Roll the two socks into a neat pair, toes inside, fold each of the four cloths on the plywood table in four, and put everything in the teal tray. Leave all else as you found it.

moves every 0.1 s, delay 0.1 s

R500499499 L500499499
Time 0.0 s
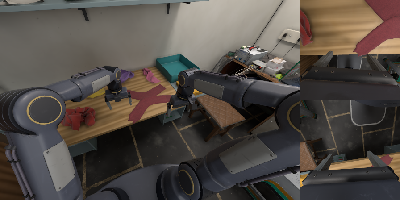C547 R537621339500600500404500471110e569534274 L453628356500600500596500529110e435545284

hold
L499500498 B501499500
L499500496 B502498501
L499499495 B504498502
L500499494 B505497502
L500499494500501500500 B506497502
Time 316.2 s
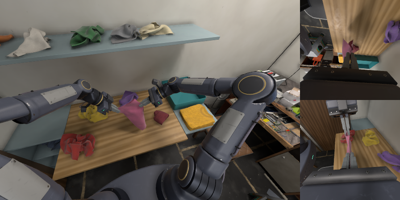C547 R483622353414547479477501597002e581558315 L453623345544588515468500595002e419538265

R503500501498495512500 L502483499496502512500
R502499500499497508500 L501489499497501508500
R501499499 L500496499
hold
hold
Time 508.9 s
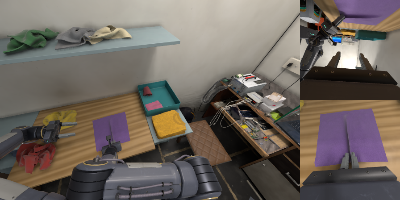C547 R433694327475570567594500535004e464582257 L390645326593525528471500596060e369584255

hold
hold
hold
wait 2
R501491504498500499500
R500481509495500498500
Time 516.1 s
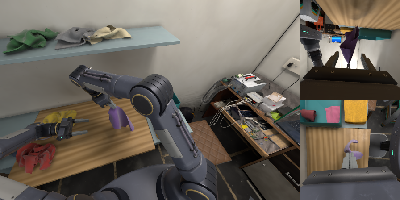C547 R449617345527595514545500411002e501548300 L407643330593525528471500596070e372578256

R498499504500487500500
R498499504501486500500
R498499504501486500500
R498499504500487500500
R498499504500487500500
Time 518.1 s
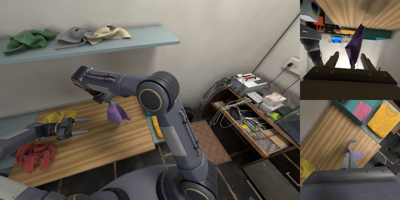C547 R444617351514595527589500454002e505547301 L407643330593525528471500596070e372578256

hold
hold
hold
hold
hold
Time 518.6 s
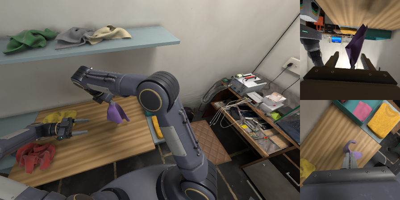C547 R444617351514595527589500454002e505547301 L407643330593525528471500596070e372578256

hold
hold
hold
hold
hold
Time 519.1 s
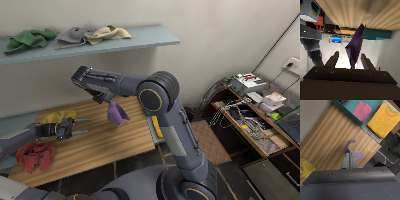C547 R444617351514595527589500454002e505547301 L407643330593525528471500596070e372578256

hold
hold
hold
hold
hold
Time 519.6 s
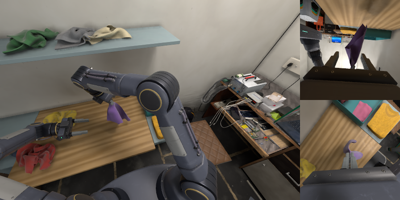C547 R444617351514595527589500454002e505547301 L407643330593525528471500596070e372578256

hold
hold
hold
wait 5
L504499499500499500497
L513494499500497500500
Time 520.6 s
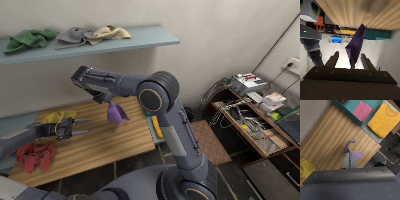C547 R444617351514595527589500454002e505547301 L407643330592525528470500596070e372578256

L524489499501495500500
L528487499501493500500
L528488500500493500496
L527490501500493500500
R501499500 L527492502500493500497
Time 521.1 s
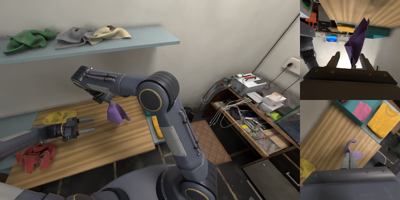C547 R444617351514595527589500454002e505547301 L420638331589525539460500592063e375570252

L525495502500493500500
L523496503500493500500
L522498503e500499498
L522499504
L521501506
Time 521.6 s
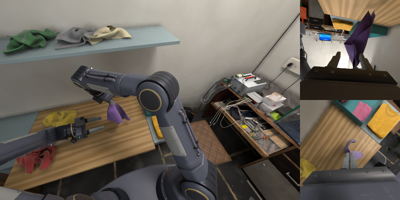C547 R444617352514595527589500454002e505547301 L431637333585525547452500588060e377567250

L520502508
L519504509
L518505510
L517507511
L515507510
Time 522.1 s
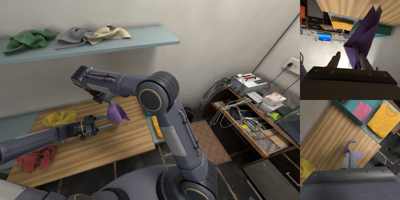C547 R444617352514595527589500454002e505547301 L440639338585525546452500588060e376570255

L510504506
hold
hold
hold
L500500501500499500489
L499500502500500500478
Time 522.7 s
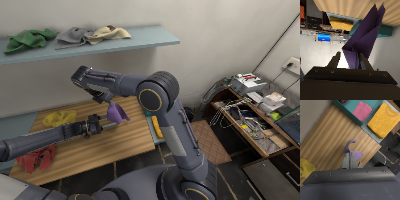C547 R444617352514595527589500454002e505547301 L443641340585525547452500588060e375573259

L499499503500500500500
L499499503500500500466
L500499503
L500499502500500500473
L499499502
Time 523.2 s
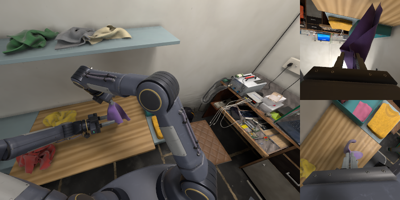C547 R444617352514595527589500454002e505547301 L442641342585525547452500588020e376573260

L499500502
L500500502
hold
hold
hold
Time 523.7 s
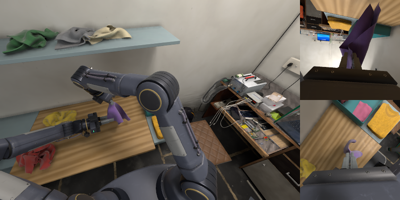C547 R444617352514595527589500454002e505547301 L442641343585525547452500588015e375573261

hold
L501499500500500501493
L501499500500500501493
L501499500500500500493
L501499500500500500494
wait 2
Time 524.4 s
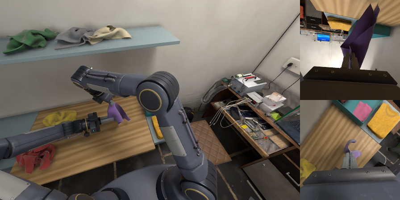C547 R444617352514595527589500454002e505547301 L442641344585525547452500588005e376573261

L501499499500500500495
hold
hold
hold
hold
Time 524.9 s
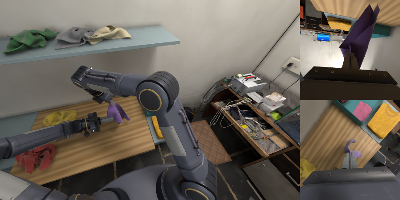C547 R444617352514595527589500454002e505547301 L441641344585525547452500588002e376573261

hold
hold
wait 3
R506499498499502502500 L503498498499500502500
R510498497498503503500 L505496497499501505500
R514496497497504504500 L507495496498501506500
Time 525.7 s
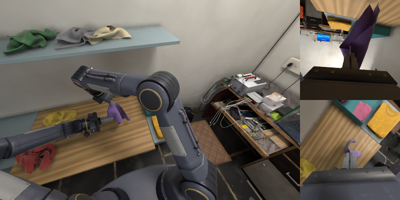C547 R444617351514596526588500453002e506547301 L442641343585526547452501587002e376572261

R514497497496505505500 L507494496497501507500
R515497497495505506500 L508493496497501508500
R516497496495505506500 L509493496497502508500
R517497495495506506500 L509493496496502509500
R518496496495506506500 L509491496496502510500
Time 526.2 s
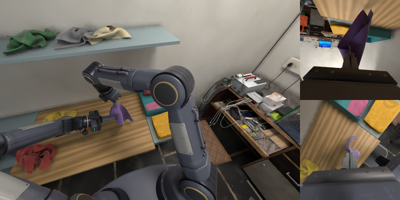C547 R451615350507598518584504445002e515543302 L445638342581539543454499589002e383563260

R519496496495506506500 L510490495496501510500
R519496495495507507500 L510491494496501510500
R519496495494507507500 L510491494496502510500
R519496494494507508500 L510490495496502511500
R520497495494507508500 L511489495495502512500
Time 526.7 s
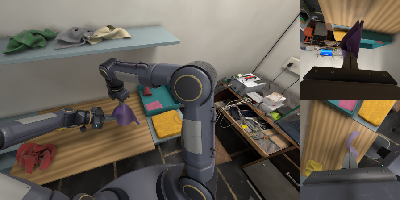C547 R460614348497600508576507435002e527539302 L449634340574556537457498590002e394551259

R520496494494508508500 L511489494495502512500
R520496494493508508500 L511489495496502511500
R519496494493507508500 L511488495496502511500
R519496494494507508500 L511488495495502512500
R520496494494508508500 L511488494495502512500
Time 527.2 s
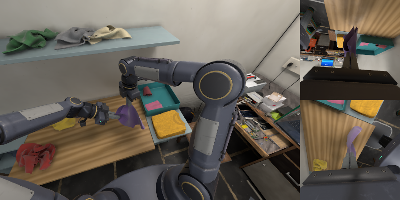C547 R470612346483598497565509424002e540536299 L455628337562573529460497592002e405542256

R519496494494508507500 L511488494495502511500
R518496494493507507500 L511488494495502511500
R518496494493507507500 L511488494495502512500
R518496494494507508500 L510488495496502511500
R517496494495507508500 L510487495496502511500
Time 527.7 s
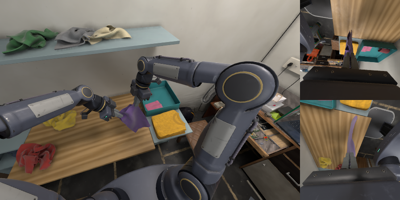C547 R481610343467594489551508414002e553535293 L461621334543588519465497594002e415537255

R516497495495507507500 L510488495496502510500
R515497495494507506500 L510489495496502510500
R515497495494506506500 L509489495496502509500
R514497495495506506500 L509489496496502509500
R512497495496506506500 L508489496496501509500
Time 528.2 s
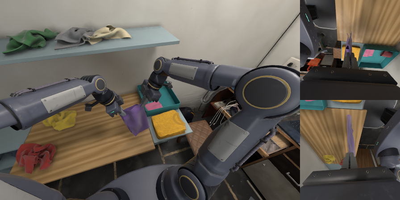C547 R489609341454587484539504408002e560534288 L465615333527596511468498595002e421536258

R511497495496505505500 L508490496497501508500
R511497495496504505500 L507490496497501507500
R509497496496504504500 L506492497497501506500
R508498497497504504500 L505493497498501505500
L503496498499501503500
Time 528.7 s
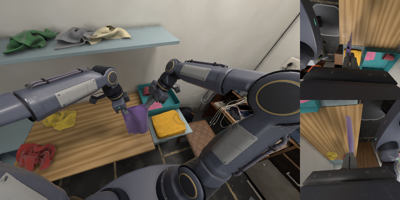C547 R494607339445581482531500405002e563534284 L469611332514599504470500595002e425535261

R502499498 L501498498
hold
hold
hold
hold
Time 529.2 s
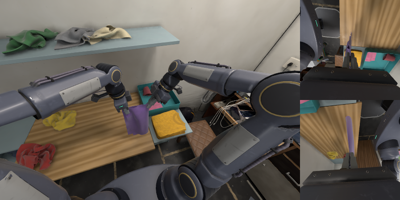C547 R495607339443581483530500405002e564534284 L470610331513599504471500596002e426535262

hold
hold
hold
hold
hold
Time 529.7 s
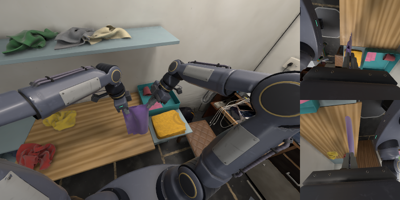C547 R495607339443581483530500405002e564534284 L470610331513599504471500596002e426535262

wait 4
B502497500
B506489500
B513478500
B520467500
B527457500
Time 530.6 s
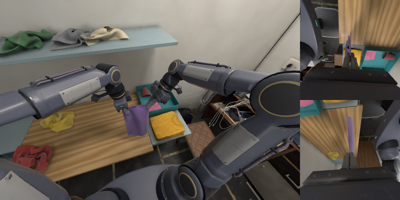C546 R495607339444581483530501405002e563534283 L470610332513599504471500596002e425535261

L502500501 B530450501
B532446501
B532446501
B532447500
B529453500
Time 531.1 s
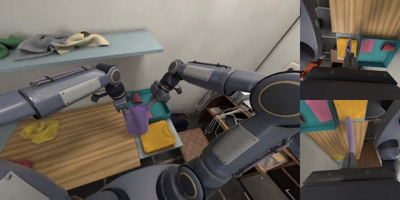C547 R495608339443580482530500405002e563534284 L470610331513599504471500596002e425535261

B525459500
B519469500
B512479500
B506490500
hold
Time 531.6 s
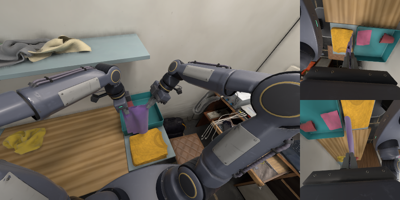C547 R495607338443580482530500405002e563534282 L469610331513599504471500596002e424535260

hold
hold
hold
hold
hold
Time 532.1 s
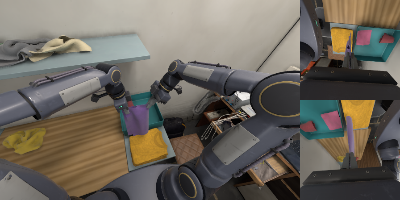C547 R495607339443581483530500405002e564534284 L470610331513599504471500596002e425535262

hold
hold
hold
hold
hold
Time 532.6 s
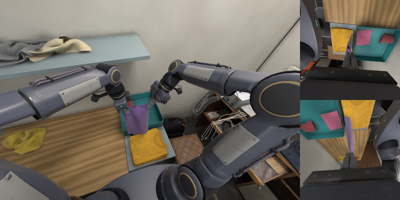C547 R495607339443581483530500405002e564534284 L470610331513599504471500596002e425535262

hold
hold
hold
hold
hold
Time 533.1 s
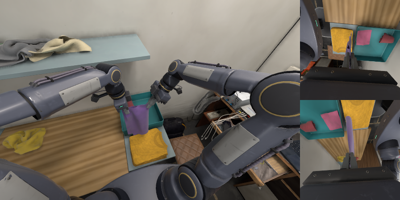C547 R495607339443581483530500405002e564534284 L470610331513599504471500596002e425535262

hold
hold
R501499501501500500500 L501500501501500500500
R505500511506500501500 L505500512506500502500
R509500522512500503500 L509500523512500504500
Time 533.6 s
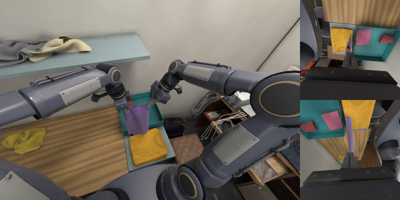C547 R495607340443581484530502405002e564534284 L470610332513599505471499596002e426535262

R511501527515501504500 L511501528515500504500
R511501527515501504500 L511502529516500504500
R510502526515501504500 L510503527516500504500
R511503526515501504500 L510504527516501504500
R511506524513500503500 L510506525513501503500
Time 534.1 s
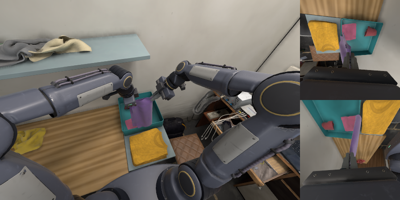C547 R501609355436577507528531409002e565535283 L476612349504594534472469591002e432536266

R511508523510500503500 L511508523510500502500
R510512523508500503500 L510512523508500502500
R510516522508500502500 L510515523508500502500
R508518520508500502500 L508517522508500502500
R506518520508501502500 L506517520508500502500
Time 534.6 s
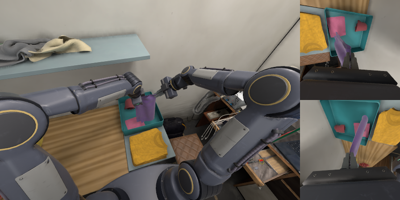C547 R506615367433572517526545415002e564536289 L481618361501589546474455586002e438537272

R502518519506501501500 L502518519506500502500
R500519519503500501500 L499519519504500501500
R498520519502500501500 L498519519503500501500
R498519518503500501500 L498519519503500501500
R498518519 L498518519
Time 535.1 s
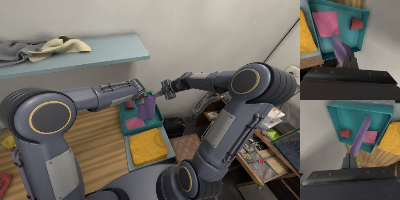C547 R507626377431569523525552418002e564540300 L482628371498584553475448582002e445542280

R497517520502501500500 L496516519502500500500e504513519
R495514521502501500500 L494514521502500500500e501514519
R494512522 L493513523e500516519
R493510523 L493510524e499517519
R491509525 L491509525e498518520
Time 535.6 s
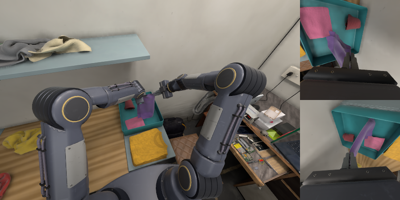C547 R504635391431568525524554420002e561548314 L479637385498583555476446580002e447551292

R491509526501501499500 L491509525e497518519
R491509526 L491509526e497520520
R491509527501501499500 L490510527e497522520
R491509527 L490510527e497524520
R491510528500501499500 L491509527e497526519
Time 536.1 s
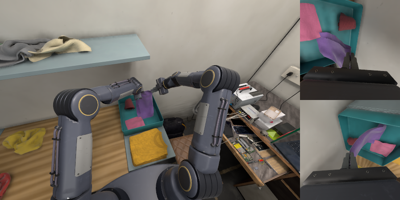C547 R500640404432569526524554420002e556555323 L475642398498583555476446581002e446559300

R492509526500501498500 L491508526
R495505516 L494505516
R498500505
hold
L499498498
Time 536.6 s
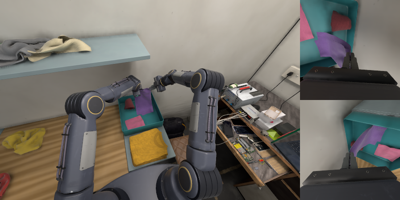C547 R497643413434570526525554419002e551562330 L472645407498583556476446580002e445568306

R499499499501500500500
hold
L498499499
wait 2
R500499499
hold
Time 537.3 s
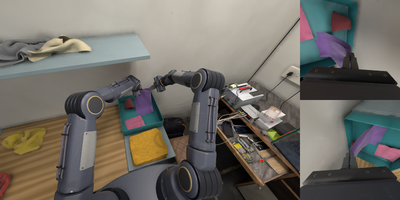C547 R497643413433570527525554420002e551562330 L472645407498583556476446580002e445568306

hold
hold
hold
hold
R503493489 L501494489
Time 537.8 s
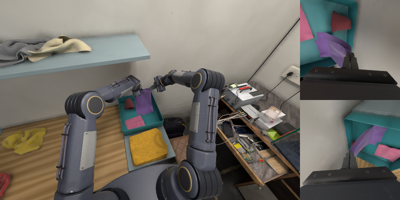C547 R497643413433570527525554420002e551562330 L472645407498583556476446580002e445568306

R505487480500500501500 L504488480
R506483475 L506483474
R506484475 L506483474
R506484475500499500500e505482482 L504484475
R505484474 L504484475
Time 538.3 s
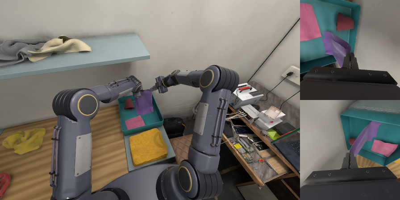C547 R500636402432569527524555420002e556553321 L475638396498583556476445580002e445557298

R504483473499499500500 L504483474
R504482473 L504482473499500500500
R504481473499500500500 L503481472
R503481473498500500500 L502482472e492485482
R502481472 L502482472498499499500e491486482
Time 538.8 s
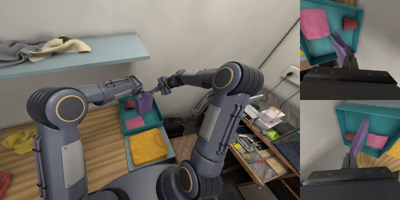C547 R503628389432569525524554419002e559546311 L477630383498583555476446581002e445549289

R502481472499499500500 L502481472e493486480
R503480471499500500500 L502480471499500500500
R502481471498500500500 L502481471498500500500
R499480470496500499500 L499480470496500499500
R495478469493499498500 L495479468493500498500
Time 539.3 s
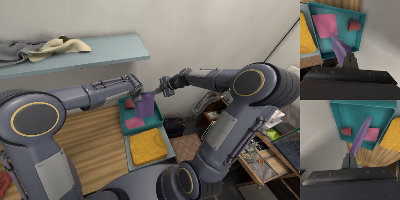C547 R504618375432570523525551418002e562538297 L478620369499585552475449582002e441541278

R491478467492499498500 L491479466492500498500
R487479466491500497500 L487480466491500497500
R484483467491500497500 L484484466491500497500
R482488468492500498500 L482489467492500498500
R481494469493500498500 L481494468492500498500
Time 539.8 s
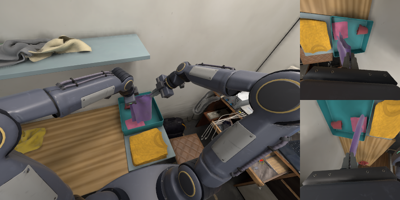C547 R497607357435576511527536411002e565534283 L472610350503592538473464589002e430535263

R479497470494500497500 L479497469493500498500
R476499471494500497500 L476499470493500498500
R473499471494500498500 L473500471494500498500
R471499472494500498500 L471500471494500499500
R470499473494500497500 L470499472494500499500
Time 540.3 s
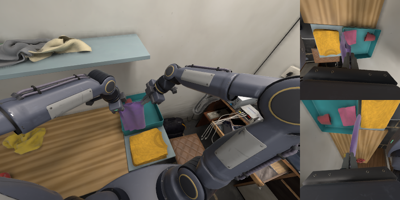C547 R486607343439579503528526407002e565534281 L461610336507596528472474592002e424534253

R469500473494500497500 L468499472493500498500
R468499473494500498500 L467500472493500498500
R468499472494500498500 L467500471494500499500
R469499472494500498500 L468499472494500499500
R470499472494500498500 L469499472494500499500
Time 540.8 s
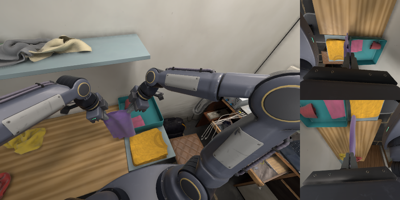C547 R470607329443582494529514405002e561533284 L444610322510598518471485595002e418533239

R471499472494500498500 L471500471493500498500
R472500470495500497500 L471500469494500499500
R472502469496500497500 L471501468495500499500
R471504467496500498500 L470503467495500499500
R470505467496500498500 L470506466495500499500
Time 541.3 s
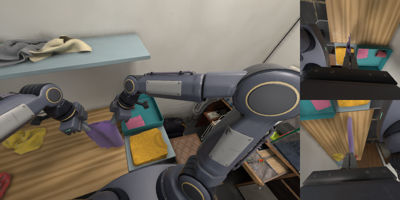C547 R454607313447584487529504404002e553533288 L429610306513599508471496596002e417534227

R470507467496500498500e475499503 L470508465495500499500
R472509466495500498500e474499502 L471509465495500499500
R475511467495500498500 L474510467495500499500
R479512471496500498500 L478512470495500499500
R484513476496500498500 L483513475495500500500
